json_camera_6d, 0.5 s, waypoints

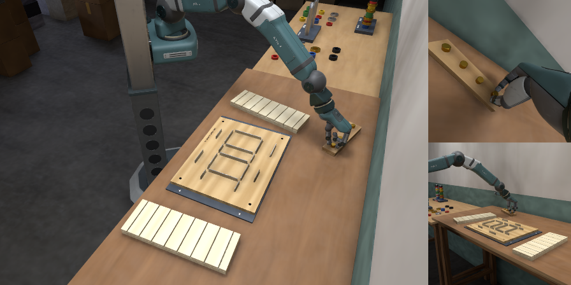R 415 3 1102, 0 75 66, 78 42 -47, 5, tips 15 33 125, 16 61 126, 6 44 74. Base. Camera 769, 0 -75 -66
{"arm": {"position": [0.415, 0.003, 1.102], "rotation": [0.630, -0.517, 0.580, 0.776, 0.416, -0.473], "gripper": 0.005, "thumb": [0.015, 0.033, 0.125], "index": [0.016, 0.061, 0.126], "middle": [0.006, 0.044, 0.074]}, "base": [0.000, 0.000, 0.000]}

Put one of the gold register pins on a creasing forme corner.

{"arm": {"position": [0.415, 0.003, 1.102], "rotation": [0.627, -0.517, 0.583, 0.779, 0.412, -0.472], "gripper": 0.000, "thumb": [0.017, 0.052, 0.118], "index": [0.019, 0.044, 0.119], "middle": [0.006, 0.044, 0.071]}, "base": [0.001, 0.000, 0.001]}
